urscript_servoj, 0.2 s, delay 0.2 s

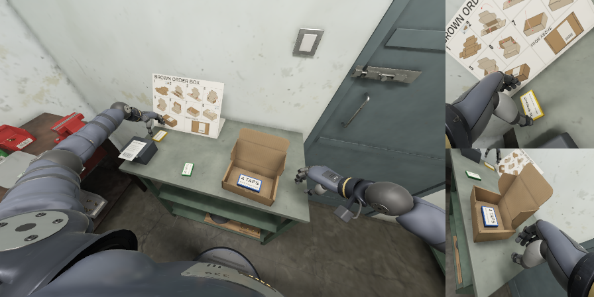R joints 36 74 -56 129 57 -38 15, 436 -200 972, 13 12 -98, 72 67 18, 24, tips 15 27 124, 21 66 125, 4 66 125, -12 67 121, -27 69 109. L joints 46 57 -43 55 84 -46 -26, 628 533 909, 5 -1 -100, -99 15 -5, 83, tips 15 2 125, 21 -96 126, 4 -96 126, -13 -96 122, -28 -96 106. Torso joints 767. Base. Head 15 50. Camera 126 20 1474, 62 17 -77, 26 -97 0
servoj([0.6237, 1.2861, -0.9788, 2.2548, 0.9908, -0.6575, 0.2588]) # right
rq_move(191) # right
set_thumb([0.015, 0.027, 0.124]) # right
set_index([0.021, 0.066, 0.125]) # right
set_middle([0.004, 0.066, 0.125]) # right
set_ring([-0.012, 0.067, 0.121]) # right
set_little([-0.027, 0.069, 0.109]) # right
servoj([0.7971, 0.9900, -0.7473, 0.9583, 1.4646, -0.8066, -0.4582]) # left
rq_move(36) # left
set_thumb([0.015, 0.002, 0.125]) # left
set_index([0.021, -0.096, 0.126]) # left
set_middle([0.004, -0.096, 0.126]) # left
set_ring([-0.013, -0.096, 0.122]) # left
set_little([-0.028, -0.096, 0.106]) # left
set_torso([0.767])
set_base([0.000, 0.000, 0.0000])
set_head([0.2616, 0.8729])

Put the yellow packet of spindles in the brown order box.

set_thumb([0.015, 0.027, 0.125]) # right
set_index([0.021, 0.067, 0.125]) # right
set_middle([0.004, 0.067, 0.125]) # right
servoj([0.7626, 0.8851, -0.7188, 0.7852, 1.5061, -0.7416, -0.6284]) # left
rq_move(0) # left
set_thumb([0.015, 0.013, 0.123]) # left
set_index([0.021, -0.106, 0.125]) # left
set_middle([0.004, -0.106, 0.125]) # left
set_ring([-0.013, -0.107, 0.122]) # left
set_little([-0.028, -0.103, 0.102]) # left
set_base([0.000, 0.000, 0.0001])
